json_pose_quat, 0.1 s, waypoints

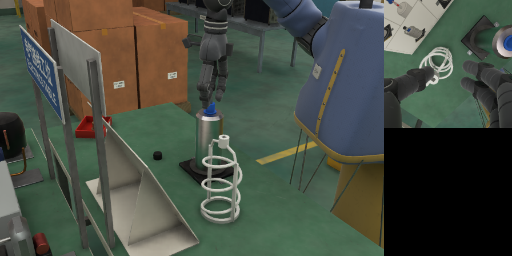R 587 170 348, 4 -1 -100, -52 -86 -1, 43, tips 0 -34 176, 15 32 178, -15 32 178. Camera 806 1102 720, -16 -88 -44, -98 17 1
{"arm": {"position": [0.587, 0.170, 0.348], "rotation": [0.001, -0.963, 0.269, -0.020], "gripper": 0.043, "thumb": [0.000, -0.034, 0.176], "index": [0.015, 0.032, 0.178], "middle": [-0.015, 0.032, 0.178]}}

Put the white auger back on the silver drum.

{"arm": {"position": [0.564, 0.214, 0.338], "rotation": [-0.006, -0.940, 0.341, -0.003], "gripper": 0.044, "index": [0.015, 0.033, 0.178], "middle": [-0.015, 0.033, 0.178]}}
